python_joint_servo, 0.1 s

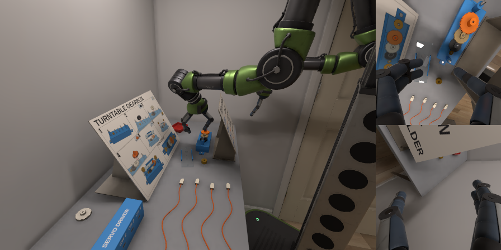R joints -15 -31 119 0 -83 0, 356 -147 182, 68 19 -71, 68 18 71, 126, tips 0 -75 146, 12 74 147, -12 74 147. L joints 7 -1 85 34 -110 46, 418 187 114, 7 -10 -99, -63 -77 3, 56, tips 0 37 137, 12 -36 138, -12 -36 138. Torso joints 837. Base. Camera -22 749 443, 61 -69 -39, -75 -66 1
right.servo_j([-0.259, -0.547, 2.085, 0.004, -1.451, -0.004])
right.gripper.move(0.126)
right.move_thumb(0.000, -0.075, 0.146)
right.move_index(0.012, 0.074, 0.147)
right.move_middle(-0.012, 0.074, 0.147)
left.servo_j([0.115, -0.014, 1.492, 0.595, -1.926, 0.809])
left.gripper.move(0.056)
left.move_thumb(0.000, 0.037, 0.137)
left.move_index(0.012, -0.036, 0.138)
left.move_middle(-0.012, -0.036, 0.138)
torso.move(0.837)
base.move(0.000, 0.000, 0.000)

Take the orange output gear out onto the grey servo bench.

right.servo_j([-0.257, -0.547, 2.085, 0.004, -1.451, -0.006])
left.servo_j([-0.045, 0.073, 1.356, 0.604, -1.905, 0.748])
left.gripper.move(0.052)
left.move_thumb(0.000, 0.034, 0.133)
left.move_index(0.012, -0.034, 0.135)
left.move_middle(-0.012, -0.034, 0.135)
